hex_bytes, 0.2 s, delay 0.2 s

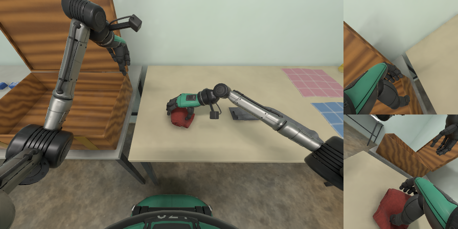R 30 471 359, -27 96 4, -95 -27 18, 73, tips 15 3 125, 21 91 126, 4 91 125, -13 91 122, -28 93 108. L -181 279 449, -1 100 0, 6 0 -100, 51, tips 15 -14 124, 21 -79 125, 4 -80 125, -12 -80 121, -27 -82 109. Base. Head 0 45. Camera 1285, 0 79 61, 100 0 0

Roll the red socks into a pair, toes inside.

80080080080080080051280683A7FD8017D48018007BD8007FF7C38017FD79180680080080080080080078F800800800800800800800800800800800800800800800800800800800800
